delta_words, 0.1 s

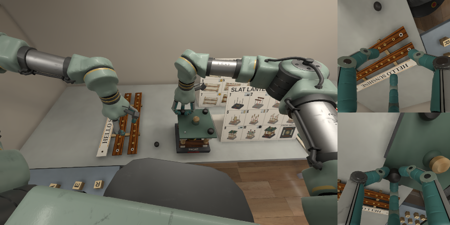R 67 456 382, 0 100 0, -8 0 -100, 20, tips 0 -17 147, 16 10 146, -16 10 146. L -185 432 289, 0 100 -1, 4 -1 -100, 62, tips 0 39 147, 34 -19 147, -34 -19 146. Base. Head 8 50. Camera 1430, 0 77 63, 100 0 0

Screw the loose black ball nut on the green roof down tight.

R up 1 cw 33 close 15t500520489i477486485m522485485 L right 0 close 1t500500500i500500500m500500501
